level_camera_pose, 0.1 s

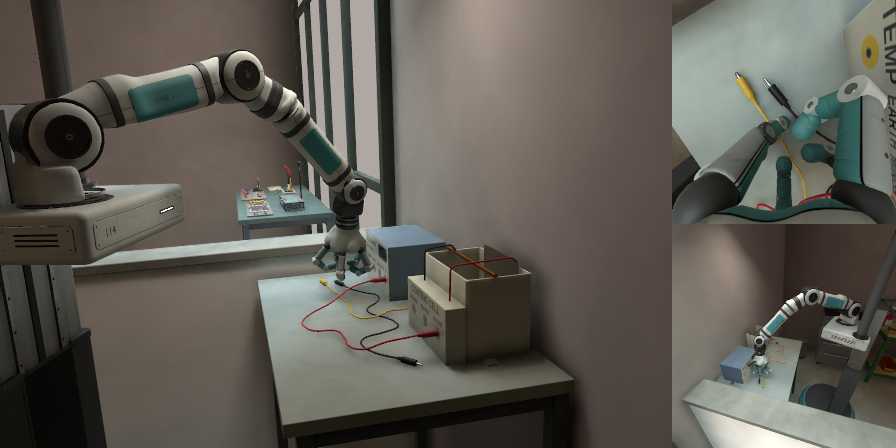R -5 427 1364, -12 97 21, 46 24 -86, 20, tips 0 0 147, 26 -9 108, 16 22 108, -16 22 108, -26 -9 108. Base. Camera 464, -1 20 98, 100 5 0
R499607591488597521546524414020t500500500i500500500m500500500r500500500l500500500 B500500500

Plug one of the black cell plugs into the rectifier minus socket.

R499607591488597521545524414025t500510491i495502502l505502502
